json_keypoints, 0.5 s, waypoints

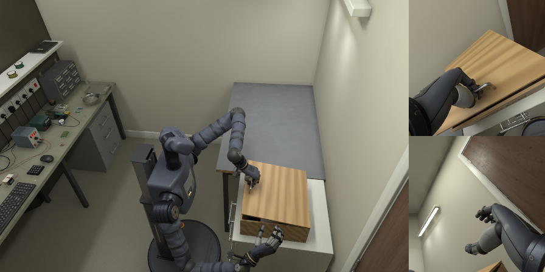R 558 -214 289, 22 94 26, 67 -34 66, 73, tips 15 3 125, 21 91 125, 4 91 125, -13 91 122, -27 93 108. L 443 73 218, -6 0 -100, -100 -4 6, 0, tips 15 -44 122, 21 -50 126, 5 -47 123, -13 -47 122, -27 -55 109. Base. Camera 521 -973 1517, -22 71 -67, 97 23 -7
{"right": {"points": [532.0, -326.6, 256.9, 527.1, -198.0, 258.2, 589.5, -229.8, 319.2], "thumb": [14.7, 3.0, 124.5], "index": [21.4, 90.8, 125.4], "middle": [4.3, 90.9, 125.3], "ring": [-13.0, 91.1, 121.6], "little": [-27.3, 92.5, 107.9]}, "left": {"points": [450.8, 73.0, 337.5, 433.1, 72.3, 218.4, 453.0, 73.2, 217.1], "thumb": [15.2, -44.2, 122.3], "index": [21.5, -50.3, 125.6], "middle": [5.3, -46.9, 123.3], "ring": [-12.9, -46.8, 121.8], "little": [-27.1, -55.2, 108.5]}, "base": [0.0, 0.0, 0.000]}

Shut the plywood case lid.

{"right": {"points": [531.9, -326.5, 256.8, 527.1, -197.9, 258.2, 589.4, -229.6, 319.0], "thumb": [14.7, 3.1, 124.5], "index": [21.3, 91.0, 125.4], "middle": [3.5, 91.0, 125.2], "ring": [-12.9, 91.3, 121.6]}, "left": {"points": [439.3, 73.3, 306.0, 426.4, 72.3, 186.3, 446.6, 73.2, 185.8], "thumb": [19.8, -75.7, 104.4], "index": [18.5, -27.8, 114.4], "middle": [5.1, -40.2, 119.6], "little": [-27.8, -55.6, 108.7]}}
